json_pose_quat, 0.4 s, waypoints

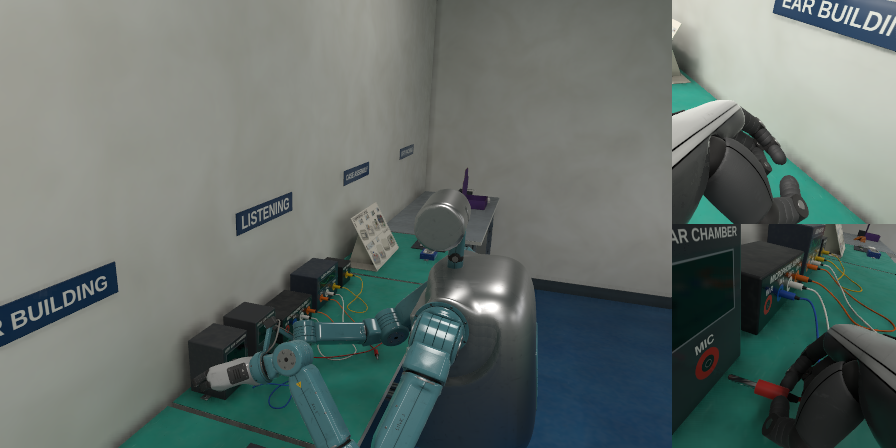R 601 -126 853, 52 0 -86, 0 -100 0, 1, tips 18 35 106, 18 58 108, 6 45 63. L 525 381 1091, 72 -42 -55, -50 -87 0, 7, tips 17 -31 106, 18 -63 108, 6 -44 74. Base. Camera -82 1181 1710, 35 -90 -26, -93 -37 1
{"right": {"position": [0.601, -0.126, 0.853], "rotation": [0.001, 0.963, -0.001, 0.268], "gripper": 0.001, "thumb": [0.018, 0.035, 0.106], "index": [0.018, 0.058, 0.108], "middle": [0.006, 0.045, 0.063]}, "left": {"position": [0.525, 0.381, 1.091], "rotation": [0.124, 0.849, -0.228, 0.460], "gripper": 0.007, "thumb": [0.017, -0.031, 0.106], "index": [0.018, -0.063, 0.108], "middle": [0.006, -0.044, 0.074]}, "base": [0.000, 0.000, 0.000]}

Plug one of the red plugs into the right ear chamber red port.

{"right": {"position": [0.604, -0.127, 0.853], "rotation": [0.002, 0.962, -0.009, 0.272], "gripper": 0.000, "thumb": [0.019, 0.040, 0.104], "index": [0.019, 0.053, 0.106]}, "left": {"thumb": [0.017, -0.032, 0.106], "index": [0.017, -0.063, 0.108]}}
